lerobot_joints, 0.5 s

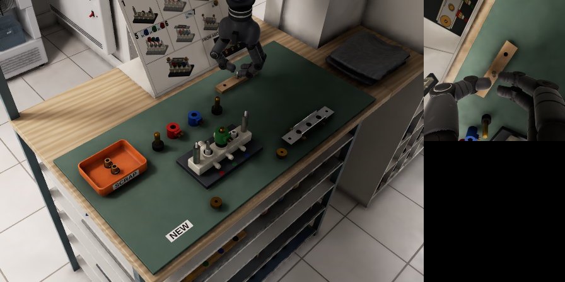R joints 115 29 -130 86 -67 22 -59, 877 -265 52, -2 -4 -100, -92 -40 3, 10, tips 0 -17 159, 15 15 160, -15 15 160. Torso joints 604. Base. Camera 297 534 785, 44 -54 -72, -75 -66 4
{"j1.pos": 114.8, "j2.pos": 28.6, "j3.pos": -129.6, "j4.pos": 86.0, "j5.pos": -67.2, "j6.pos": 22.3, "j7.pos": -59.3, "grip.pos": 6, "thumb_x.pos": 0.0, "thumb_y.pos": -17.0, "thumb_z.pos": 158.5, "index_x.pos": 15.2, "index_y.pos": 15.5, "index_z.pos": 160.4, "middle_x.pos": -15.2, "middle_y.pos": 15.1, "middle_z.pos": 159.9, "t1.pos": 604.4, "forward.pos": 0.0, "left.pos": 0.0, "turn_left.pos": 0.0}

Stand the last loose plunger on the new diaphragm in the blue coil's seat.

{"j1.pos": 111.1, "j2.pos": 29.7, "j3.pos": -126.3, "j4.pos": 85.4, "j5.pos": -68.6, "j6.pos": 18.9, "j7.pos": -60.1, "grip.pos": 7, "thumb_x.pos": 0.0, "thumb_y.pos": -17.0, "thumb_z.pos": 159.1, "index_x.pos": 15.2, "index_y.pos": 15.3, "index_z.pos": 160.5, "middle_x.pos": -15.2, "middle_y.pos": 15.9, "middle_z.pos": 160.3, "t1.pos": 605.4, "forward.pos": 0.0, "left.pos": 0.0, "turn_left.pos": 0.0}
